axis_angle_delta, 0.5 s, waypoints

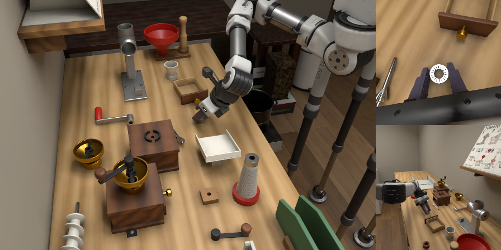R 617 -182 24, 20 -53 -82, -93 -37 1, 34. Camera 1043 549 714, -35 -67 -66, -89 46 0

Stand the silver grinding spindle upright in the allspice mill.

position: 0.0 0.4 2.1; gripper: 0.0
